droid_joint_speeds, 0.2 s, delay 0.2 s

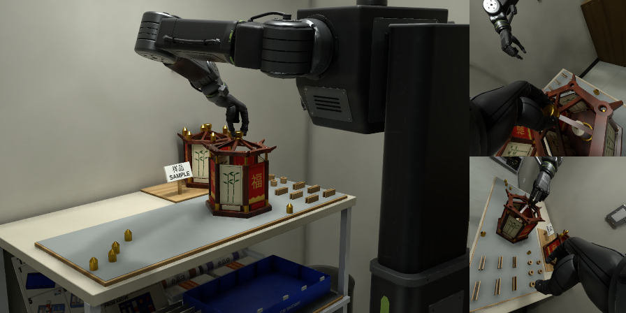R joints 97 66 -103 86 121 -56 -49, 545 -319 284, 0 0 -100, 51 86 0, 22, tips 12 16 104, 12 63 106, 5 36 62, -8 34 55, -18 33 50. L joints 96 24 -112 84 127 -40 -47, 528 -12 237, -1 -3 -100, -5 100 -3, 20, tips 13 -28 105, 18 -61 108, 3 -60 108, -8 -34 55, -18 -33 50. Torso joints 822. Base. Camera -704 883 507, 79 -57 -22, -58 -81 0

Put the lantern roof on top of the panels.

[0.00, 0.00, 0.00, 0.00, 0.00, 0.00, 0.00, 0.74, 0.000, 0.000, 0.000, 0.000, 0.000, 0.000, 0.000, 0.000, 0.000, 0.000, 0.000, 0.000, 0.000, 0.000, 0.000, -0.11, -0.03, 0.00, -0.07, -0.04, 0.04, -0.04, 0.93, 0.000, 0.000, 0.000, 0.000, 0.000, 0.000, 0.000, 0.000, 0.000, 0.000, 0.000, 0.000, 0.000, 0.000, 0.000, 0.000, 0.000, 0.000, 0.00]
